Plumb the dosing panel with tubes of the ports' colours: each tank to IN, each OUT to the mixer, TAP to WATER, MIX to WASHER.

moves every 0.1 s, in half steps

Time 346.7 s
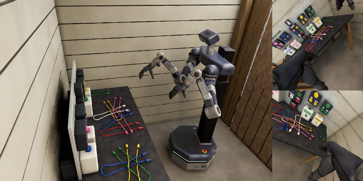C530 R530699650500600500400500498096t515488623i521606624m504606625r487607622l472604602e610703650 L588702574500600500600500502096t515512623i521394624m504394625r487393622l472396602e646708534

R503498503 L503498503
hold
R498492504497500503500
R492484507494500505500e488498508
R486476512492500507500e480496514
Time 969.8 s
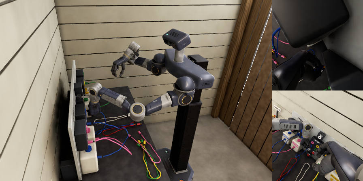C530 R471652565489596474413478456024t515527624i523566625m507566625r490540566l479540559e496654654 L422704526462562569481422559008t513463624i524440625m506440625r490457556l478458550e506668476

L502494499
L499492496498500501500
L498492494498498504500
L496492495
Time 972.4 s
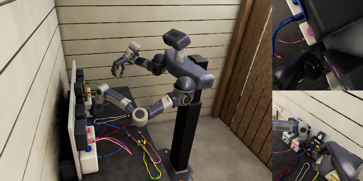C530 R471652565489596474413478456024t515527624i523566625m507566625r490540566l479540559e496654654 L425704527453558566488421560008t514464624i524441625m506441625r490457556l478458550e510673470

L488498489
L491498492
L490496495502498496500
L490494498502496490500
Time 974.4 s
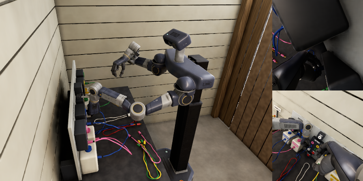C530 R471652565489596474413478456024t515527624i523566625m507566625r490540566l479540559e496654654 L421703525458561567479422558007t513463624i524441625m505441625r490457556l478458550e506668476

Lt499500500i499499500m500499500
Lt499502500i500498500m500497500
Lt499503500i500496500m500496500
Lm500496500
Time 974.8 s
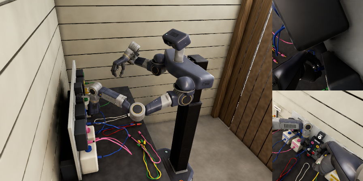C530 R471652565489596474413478456024t515527624i523566625m507566625r490540566l479540559e496654654 L421703525458562567478422559012t513466624i524438626m505438625r490457556l478458550e506668475

Lt500503500m500498500
Lt501503500r500502503l501502504
Lt502503500m501501500r500501503l500501503
L510500502498498501500r500502507l501502506e500494494
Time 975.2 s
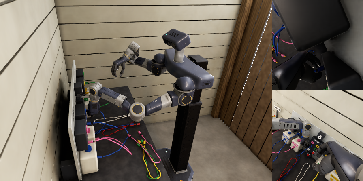C530 R471652565489596474413478456024t515527624i523566625m507566625r490540566l479540559e496654654 L421703525458561567478422559018t513469624i524436626m505436625r490458558l478459552e506668475

L518500506497494500500t501500500i500501500m501501500r500500504l500501503e502498493
L523498509496492498500r500500504l501502503
L526500512496492498500t501500500r500501504l501500504
L516500507497494500500t501499500m500501500l501501502
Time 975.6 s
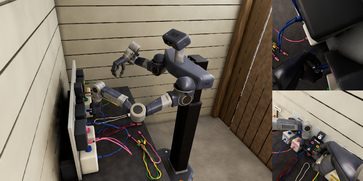C530 R471652565489596474413478456024t515527624i523566625m507566625r490540566l479540559e496654654 L425704527455564563475424560017t514469624i524437626m506437625r490459564l478461557e507669474

L505500503r500500502l501500502
L501500502500498500500r500500501l500500501
hold
hold
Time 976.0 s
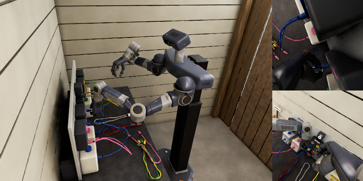C530 R471652565489596474413478456024t515527624i523566625m507566625r490540566l479540559e496654654 L426704527454564561474424559016t515469624i524437626m506437625r490460566l479461560e507669474

Lt500497500i500505500m500504500
Lt500496500i500506500m500505500
Li500506500m500505500
Lt500497501i500507500m500506500
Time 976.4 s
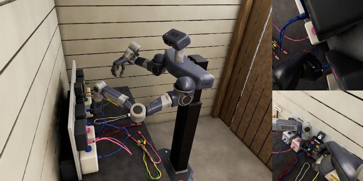C530 R471652565489596474413478456024t515527624i523566625m507566625r490540566l479540559e496654654 L426704527454564561474424559008t515465624i524443626m506442626r490460566l478461560e507669474

Lt500497501i500502500m500506500
Lt500496500m500506500
Lt500493499m500507499
Lt500498499i500500499m500508499
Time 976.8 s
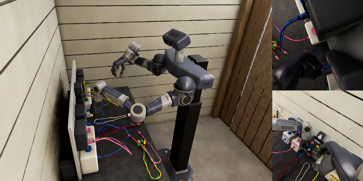C530 R471652565489596474413478456024t515527624i523566625m507566625r490540566l479540559e496654654 L426704527454564561474424559004t515464625i524444626m507447627r490460566l478461560e507669474

Lt500493498i499504499m499505498
Lt501481494i498510497m498509495r500500498l501499498
Lt503470488i497515495m498513492r500500497
Lt503473489i498512495l501500497
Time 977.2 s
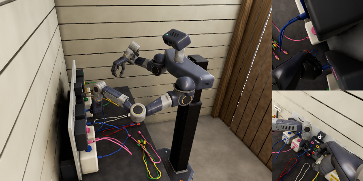C530 R471652565489596474413478456024t515527624i523566625m507566625r490540566l479540559e496654654 L426704527454564561474424559001t514463625i524446626m505448626r490460564l479460558e507669474

Lt503478491i498510496m500511494r500500497l501500497
Lt503475490i497512495m500512493r500500497
L497498497t505465483i496517493m499516490r500500497l500500498
L492498494t506458476i495521490m497520487r500500497l500500498
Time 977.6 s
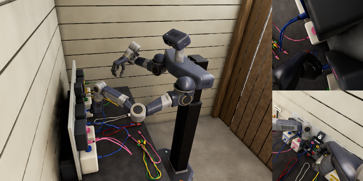C530 R471652565489596474413478456024t515527624i523566625m507566625r490540566l479540559e496654654 L426704527454564561473424560000t515462625i527448625m507449626r490460561l479461555e507669474

L481498490t507455474i493521489m497521486l500500498
L468496488t507456474i492519490r500499497l500499498
L463500484i494521489l500499498
L460502481r500499498
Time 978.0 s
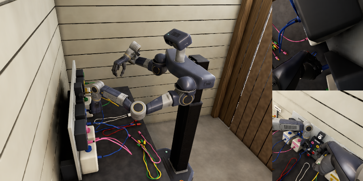C530 R472651565488596474413478456024t515527624i523566625m507566625r490540566l479540559e496654654 L424704526456565562473424560000t513461624i524447626m506450625r490459558l479460552e506667477

L464502483t508458475r500499498l500499499
Lt508457474l500499499
Lr500499499
L464500486r499499499l500499499
hold
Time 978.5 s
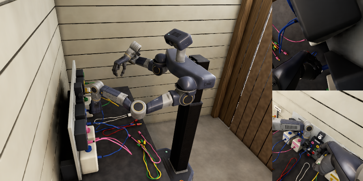C530 R473651565488596474413477456024t515527624i523566625m507566625r490540566l479540559e496654654 L424704526456565562473424560000t513461624i524447626m506450625r490458556l478458551e505667478

Lr500499499
L467500486
L477500488
L488500492500498503500
L499498496i494522488
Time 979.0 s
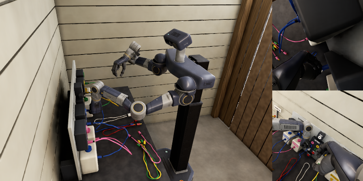C530 R472652565488596474413478456024t515527624i523566625m507566625r490540566l479540559e496654654 L424704526456565562473424560000t513461624i524447626m506450625r490457556l478458551e506668477

L504498499500500500500t508460477i495520490m498518488r499500501l500500501
L506498500t505476489i497510495m499508494r500501502
L506496500t503496498i499498499m500496499r500502505l501501504
Lt502509500i500489500m500487500r500502508l501504506
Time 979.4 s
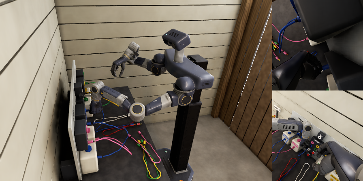C530 R470652565489596474413478456024t515527624i523566625m507566625r490540566l479540559e496654654 L424704526456565562473424560000t513461624i524446625m505447625r490458558l478458552e506668475

Lt502511500i500488500m501487500l501503507
Lt501510500i500490500m501489500
Lt500505500i500497500m501496500r500500502
Lt500501500m500501500r500500502
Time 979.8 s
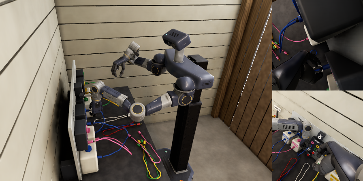C530 R471652565489596474413478456024t515527624i523566625m507566625r490540566l479540559e496654654 L425703526456565562473424560023t515472624i524435625m507433625r490460565l479461559e506668475

L504498499t500499500m500502500
L509496498e502494493
L519492494
L532486491
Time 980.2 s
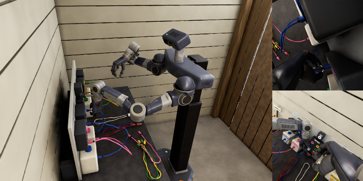C530 R471652565489596474413478456024t515527624i523566625m507566625r490540566l479540559e496654654 L426703526456565562474425560020t515471624i524436625m506435625r490460566l479461559e507668473

L539486490500498503500
L535486491
L525490495
hold
